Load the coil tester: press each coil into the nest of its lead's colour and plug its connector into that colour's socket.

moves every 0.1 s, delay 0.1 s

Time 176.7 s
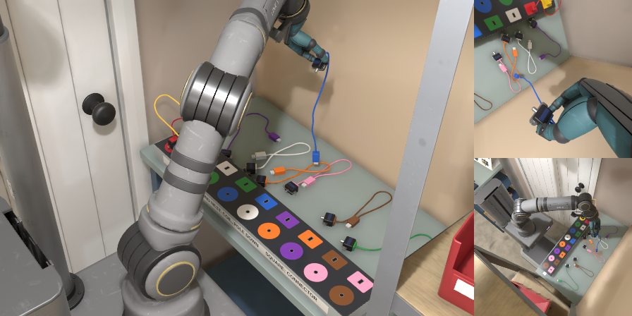C541 R543663516574566486463556575012t513521604i512555605m505537553e496629432

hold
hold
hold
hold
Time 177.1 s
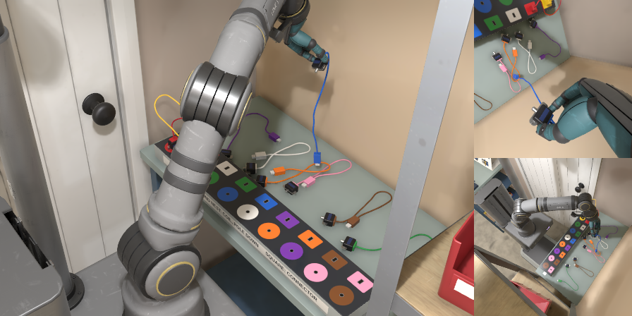C541 R543663516574566486463556575012t513521604i512555605m505537553e496629432

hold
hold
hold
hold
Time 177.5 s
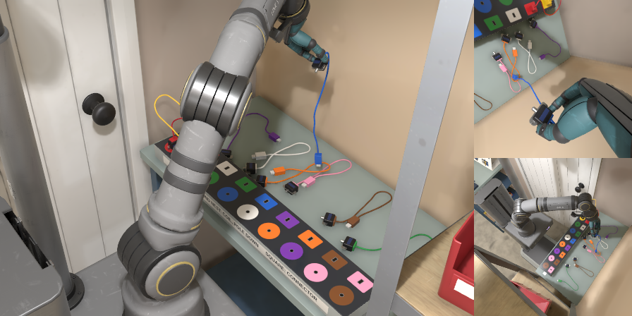C541 R543663516574566486463556575012t513521604i512555605m505537553e496629432

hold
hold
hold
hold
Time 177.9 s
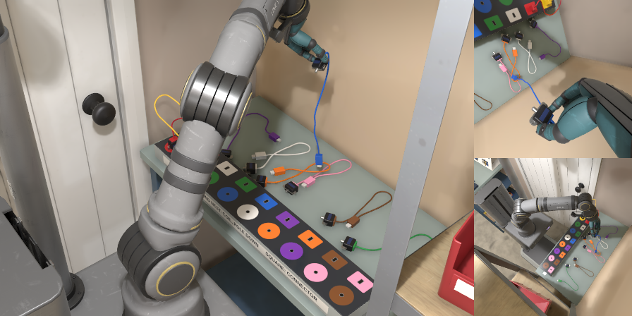C541 R543663516574566486463556575012t513521604i512555605m505537553e496629432

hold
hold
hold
Rt501511497i501490498m500501500
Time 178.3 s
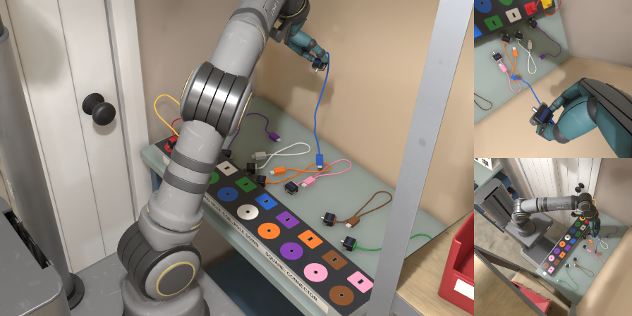C541 R543663516574566486463556575012t513521604i512555605m505537553e496629432

hold
Re496499501
Re491498503
Ri502488497e487497504
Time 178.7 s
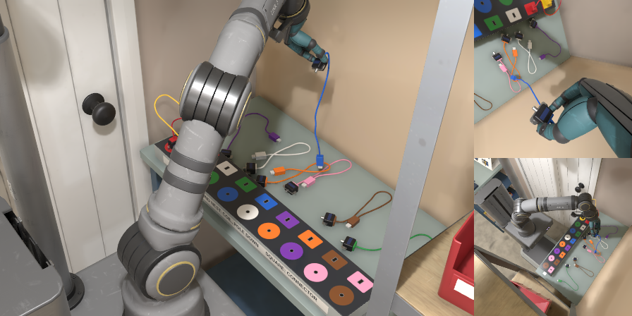C541 R543664516574566486463556575012t513523604i512556606m506538553e496629432

Re486497504
Re487498504
Re488498504
R502500496
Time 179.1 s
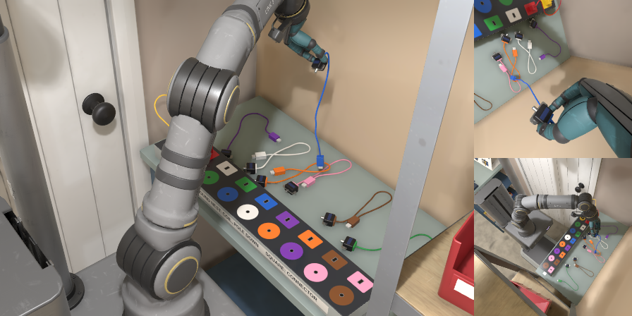C541 R543664516574566486463556575012t513523604i512556606m505538553e492628433

R504501487501500499500
R506505475502501498500
R507511462505503495500
R505520456508505492500
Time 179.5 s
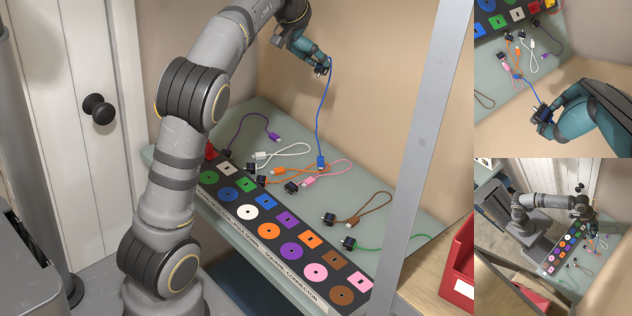C541 R544665512575565487465555575012t513523604i512556606m505538553e488626430

R499530458510506490500
R491539466511506489500
R482545476512507488500
R474547484512507488500
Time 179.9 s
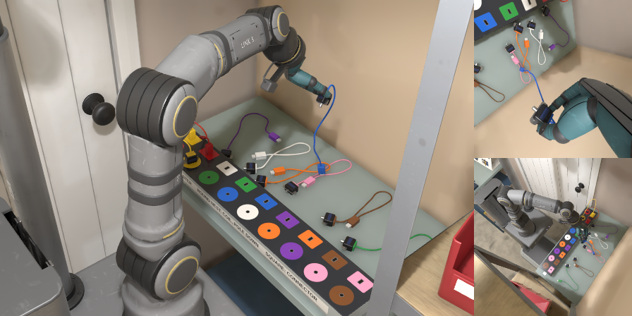C541 R543674499581557489476549584012t513523604i512556606m505538553e478622417

R467546490512506488500
R463544494512506488500
R459541497512506488500
R458538499513506488500
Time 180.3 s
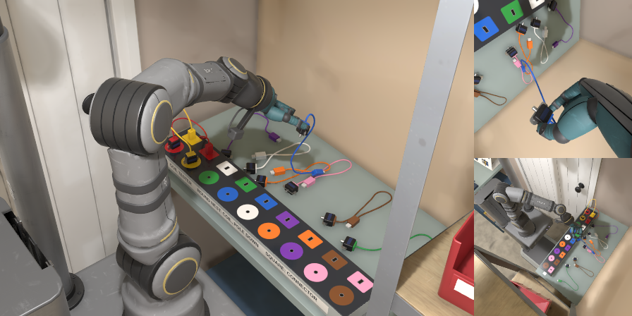C541 R533689495588546489490540591012t513523604i512556606m505538553e471621411

R456535501514506488500
R455532503515506487500
R454530505515506487500e530507545
R458526505513505489500e530512552
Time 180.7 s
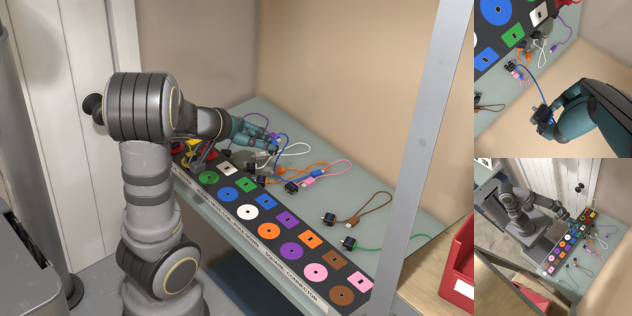C541 R518701495593535488502528596012t513523604i512556606m505538553e473622416

R471517503509503492500e519511540
R486508500
R496502499
hold
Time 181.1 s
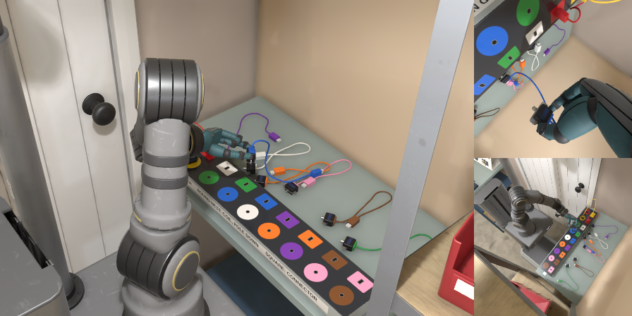C541 R509706496595528488508517598012t513523604i512556606m505538553e480625430

hold
R487510501504503496500
R473522502508505493500
R467537504510505491500
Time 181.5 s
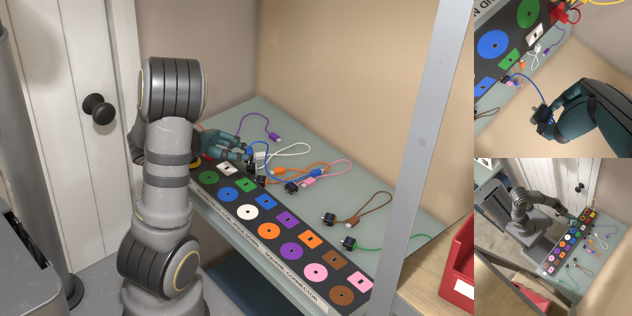C541 R507707496596526487510515598012t513523604i512556606m505538553e481625432

R471545504509504491500
R482545502506503493500
R491539500
R497526499
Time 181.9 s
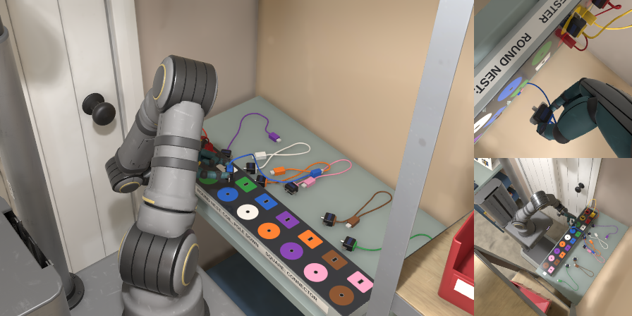C541 R498721498597518484515505599012t513523604i512556606m505538553e484640455

hold
hold
hold
hold
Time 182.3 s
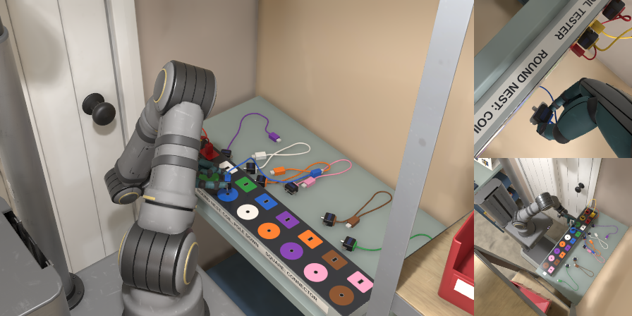C541 R497726497597518484516504599012t513523604i512556606m505538553e483646461

hold
hold
R502499499
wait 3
R501503499501500500500
R501506499
R501508499501501501500
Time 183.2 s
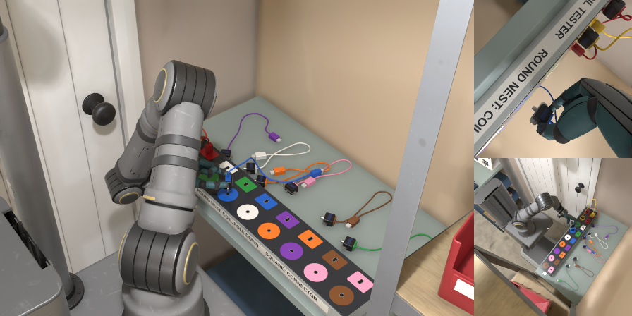C541 R497726497597518484516504599012t513523604i512556606m505538553e483646461

R501508499
R501507499t500509498i502487496
R501506499
R501506500
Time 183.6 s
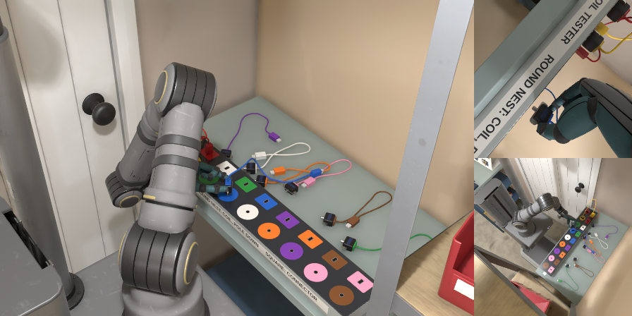C541 R497729497597518483516503599012t513523604i513556606m505538553e483648462

R501505500500500501500
R501503500501500507500
R501500499501500514500
R501498499502500520500
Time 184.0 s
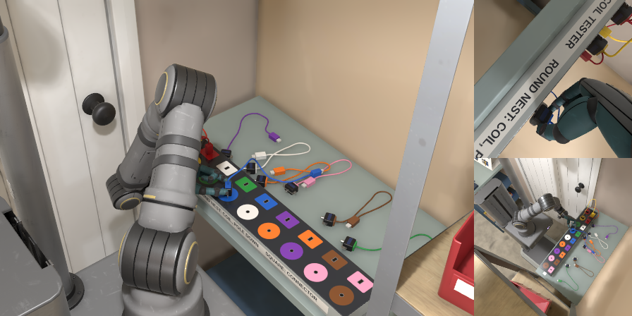C541 R497731497596520483516503599012t513522604i513555606m505538553e483649463

R501497499501500523500
R501497499501500524500
R502497499501500524500
R502497499502500523500
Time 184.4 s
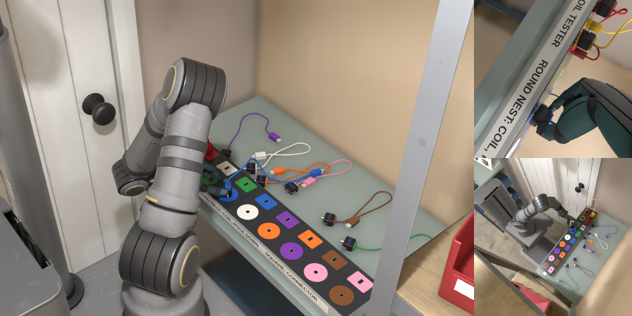C541 R497731497589543484515506599012t513522604i513555606m505538553e488641455

R502497499502500523500
R503497499501500523500t500507498i501492498e507479463
R503497499501500524500t500504499i501495499m500499501
R503497499501500524500m500499502
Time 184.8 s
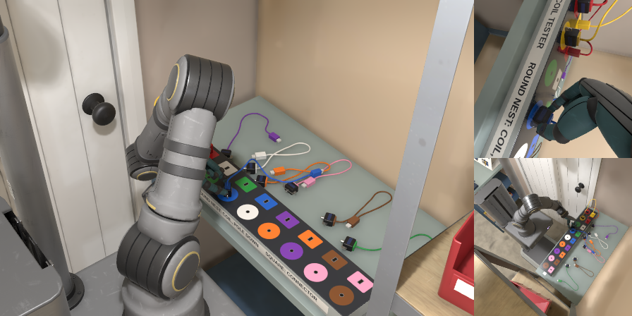C541 R497731497574565485514508599012t513522604i512555606m506538553e491633443

R504497499501500524500m500499503
R504498499501500524500
R504498499501500524500t500506499i501493498
R504499499501500523500t500505499
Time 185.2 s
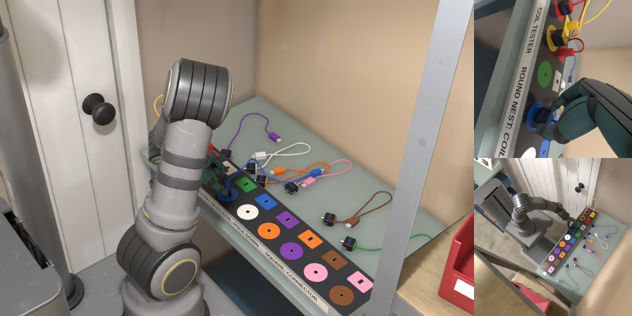C541 R498731497554583485511510599012t513521604i512556606m506537555e490627431

R504499499502500522500t500506499i501492498
R503499500502499516500t500507498m500500499
Rt500508498i501490498
R501500500500500504500t501509498i502489498m500501498
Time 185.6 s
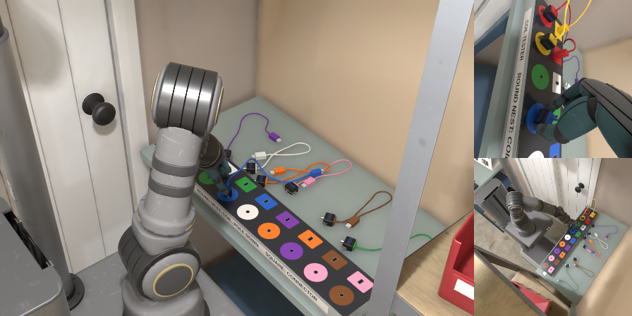C541 R498730497533594487509511599012t512522604i512556605m506537555e487624425

Rt501508498i502490498
Rt501509498i502490497
Rt501510498i502489497m500500499
hold
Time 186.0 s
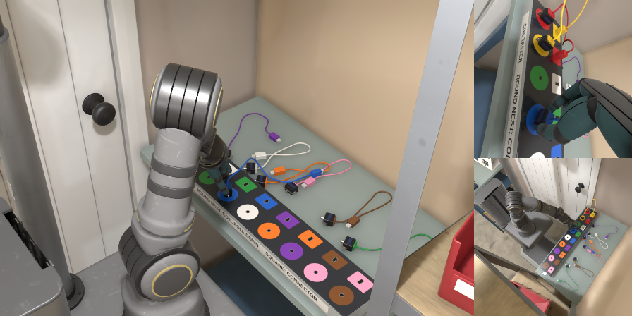C541 R498730497530595487508511599012t512522604i513556606m506538554e487624424

R500501499t502518495i503482494
R500503498500500499500t504528489i505473488m500500501
R500504498t504530487i505470486
R500506498i506470486m499500500
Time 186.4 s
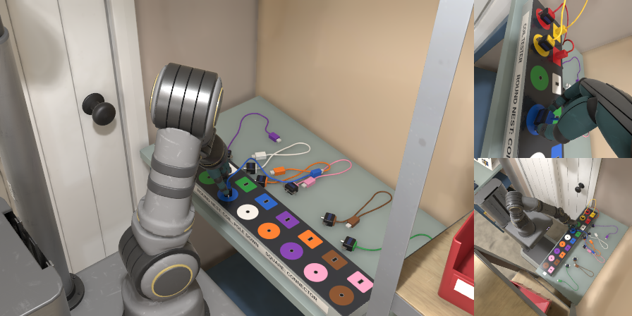C541 R498731497530595487508511599011t512523604i513555605m506538553e487624424

R500507498m500500499
R500508498
R500509498t505528488
hold
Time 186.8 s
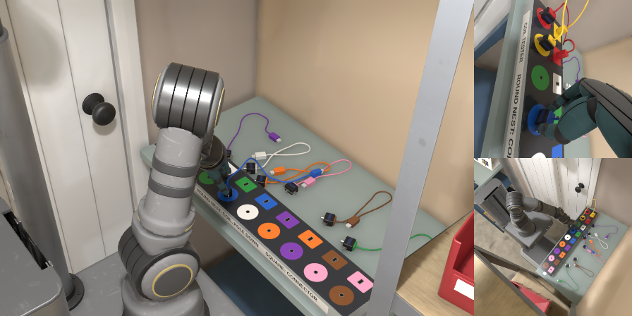C541 R498731497531594488509510599011t511523604i512555605m505538553e488624425

R500508498
hold
hold
R500506498499500500500t502516496i503484495
R501504499t500501500i500499500
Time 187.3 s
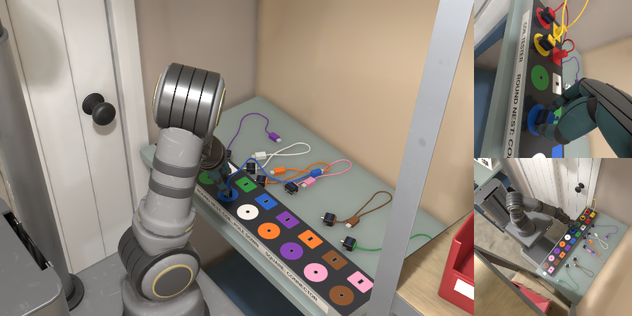C541 R498731497531594489509509599011t511522604i513554605m506538553e488625425

R501501499500500500500t500499500i500501500
R502499500t500499500i500502500
Rt500499499i500503500
Rt500498499i500503500
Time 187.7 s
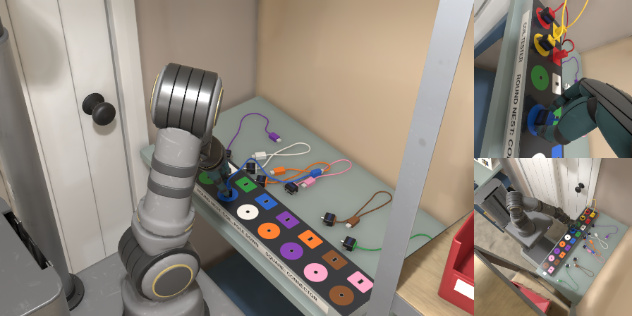C541 R498731497532594489509508599014t511520604i512556605m506538553e487624425

Rt501495500i500507501m500499504
Rt502495500i500508500m500499506
Rt502498501i501507501m500498506
Ri500501500m500500505
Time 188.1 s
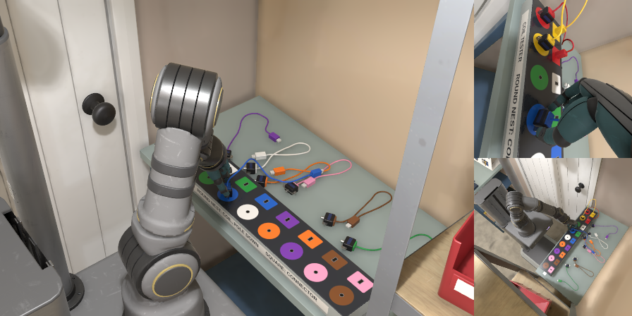C541 R498731497531594489509509599020t511516604i512562605m506537556e487624425

R500494500m500500504
R499484500
R500475500500501501500
R502470499500502503500i500499500m500500501
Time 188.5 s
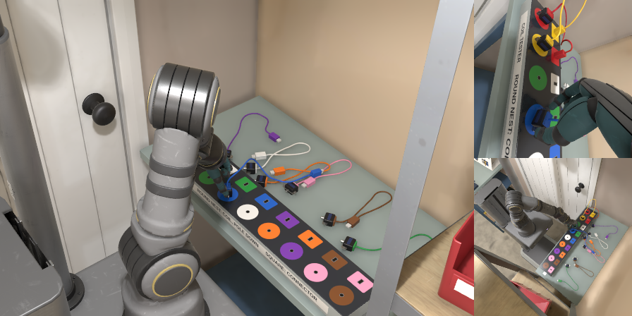C541 R498729497531594489509509599021t513516605i513563605m506536561e485624423

R505468499501502503500
R508466499502503504500
R517464497504505507500
R527462494506507511500
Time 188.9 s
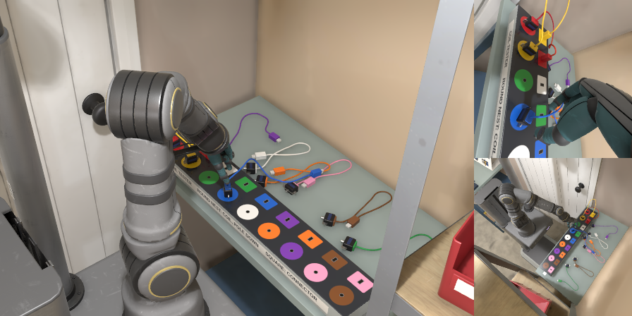C541 R499719497529595488511509599020t513516605i513562605m506536562e472622417

R537466491507508514500
R545473488508508515500
R552482486508509515500
R555489485508509514500
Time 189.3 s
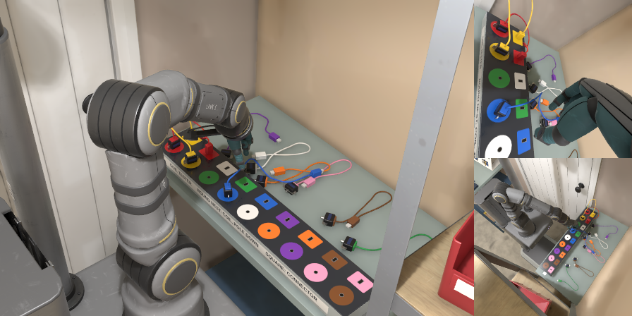C541 R509708495515599493519504598020t513516605i513562605m506536562e470622410

R557495485507510514500
R557499484507510514500
R557505484507510514500
R556509484507509513500
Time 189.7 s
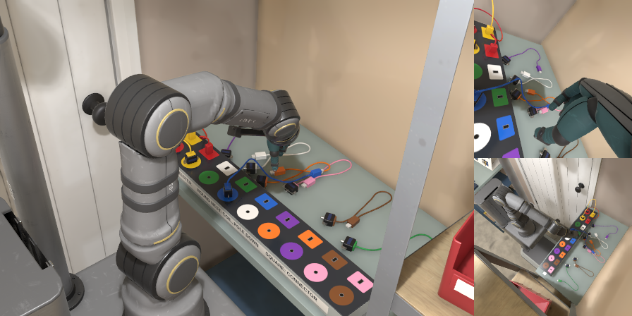C541 R526705490497600501529500596020t513516605i513562605m506536562e477622413

R548513486505507510500
R538513489503505506500
R524510493502503503500
R512506497501501501500
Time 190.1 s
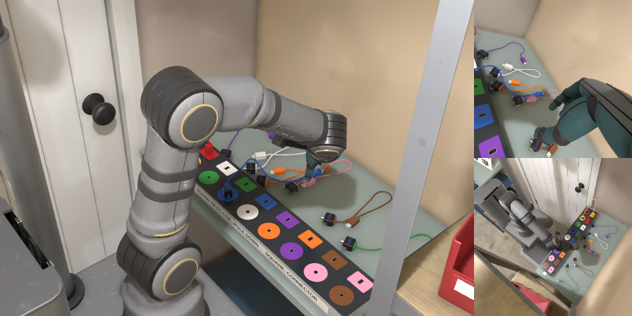C541 R542709486485599508538499593020t513516605i513562605m506536562e487623419

hold
hold
hold
hold
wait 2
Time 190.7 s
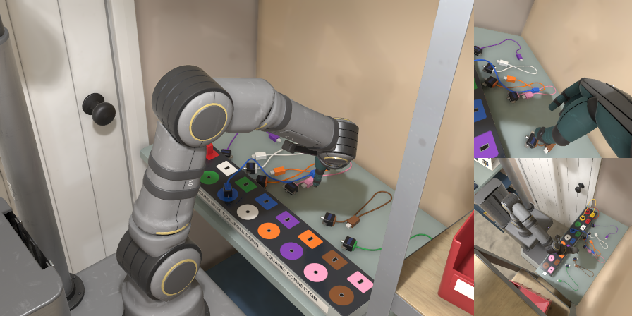C541 R545711485484598509538498592020t513516605i513562605m506536562e489624421

hold
R500500500
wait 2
B497501500
B486506500
B472512500
B460517499
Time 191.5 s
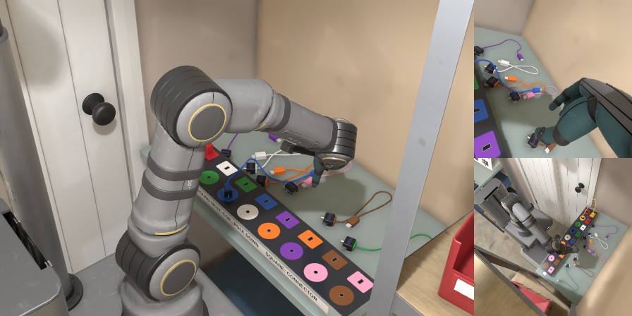C541 R544711485484598509538498592020t513516605i513562605m506536562e487624420

B455518499
B457517500
B467513500
B482507500
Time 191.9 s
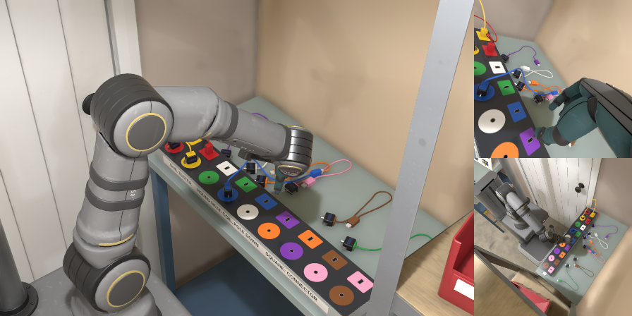C541 R524710479484598509538498592020t513516605i513562605m506536562e468624415

hold
hold
hold
hold
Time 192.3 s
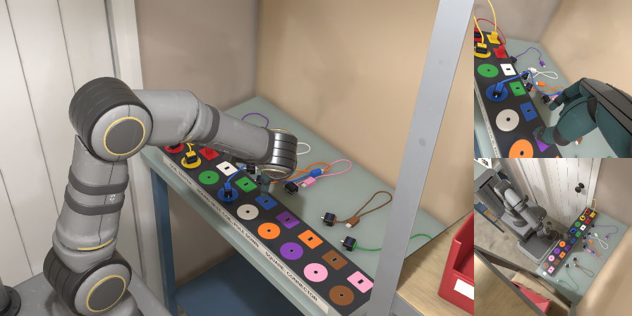C541 R520711477484598509539498592020t513516605i513562605m506536562e463624413

hold
hold
hold
R503499500
R510496501
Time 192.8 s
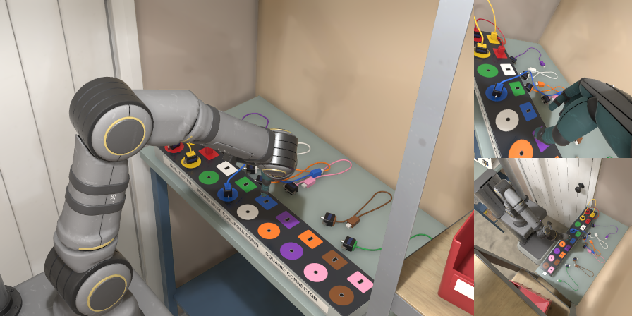C541 R520711477484598509538498592020t513516605i513562605m506536562e463624413

R523492503501500501500
R537486504502501502500
R551483502502501503500e532512509
R561480497502502504500e539516506
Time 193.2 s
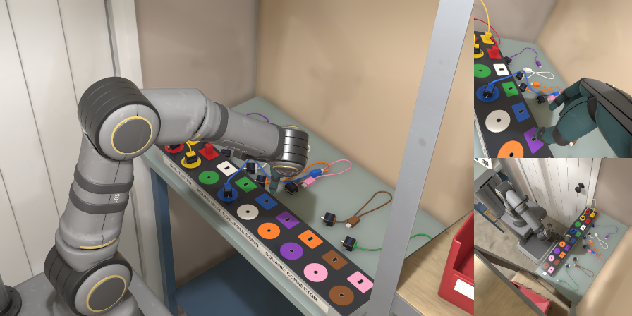C541 R525708478483598509539498592020t513516605i513562605m506536562e467625415

R566480490503503505500e544520502
R564482483503503505500e543522499
R557485479502503504500e539521496
R546488479501503503500e531518494
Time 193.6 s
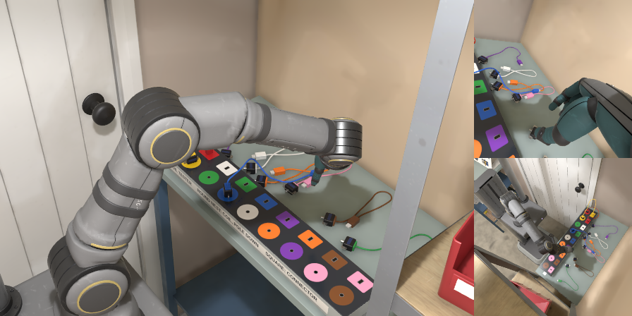C541 R546702476478597512541498591020t513516605i513562605m506536562e480631417

R532492483501503502500e521513494
R517496489
R507498495
hold
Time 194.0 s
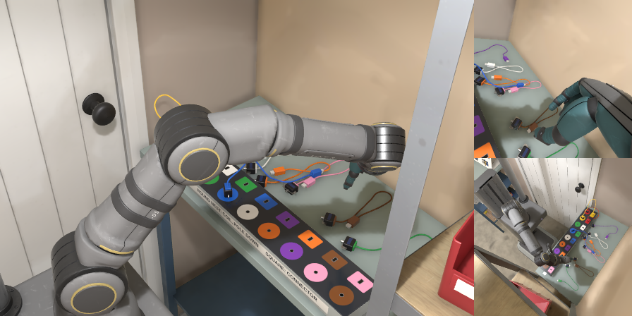C541 R558699470475596514544498590020t513516605i513562605m506536562e489636415

hold
hold
R504508498
R507517496499500499500
R513530492498500498500
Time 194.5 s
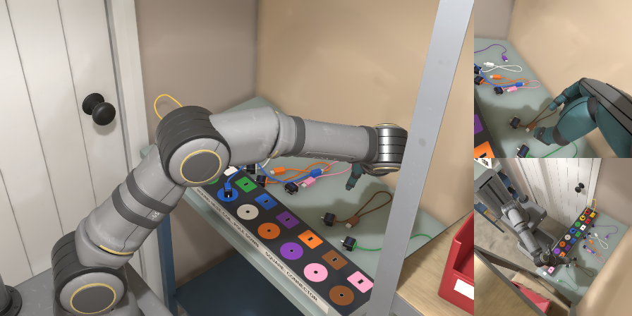C541 R559699470476596514544498590020t513516605i513562605m506536562e489637415

R517540490497501496500
R516549490497501495500
R513554492497501495500
R508556494498500496500
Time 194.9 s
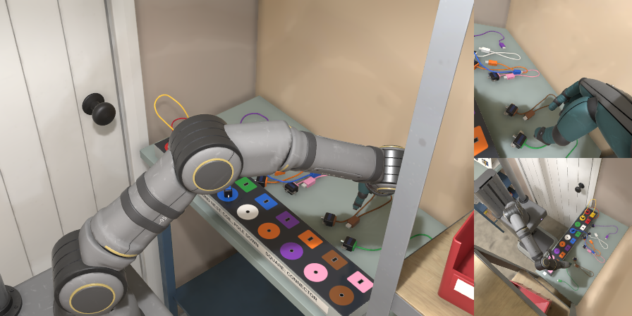C541 R563711467479597512544499590020t513516605i513562605m506536562e494641415

R505555496499500497500
R502548497
R501537499
R500522499
